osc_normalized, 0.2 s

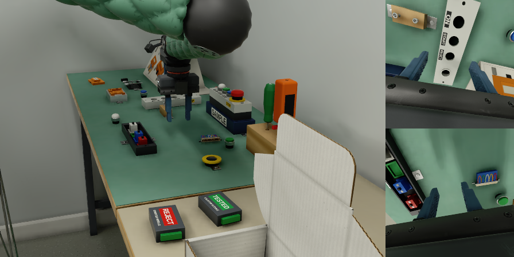R 612 -273 75, 0 0 -100, 90 -44 0, 44. L 813 18 85, 0 1 -100, 35 94 1, 80. Base. Camera -188 -1269 498, 61 71 -34, 76 -65 0

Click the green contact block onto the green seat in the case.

[0.245, -0.152, 0.006, 0.003, 0.010, -0.050, 0.21, 0.000, 0.000, 0.000, 0.000, 0.000, 0.000, -0.45, 0.000, 0.000, 0.000]
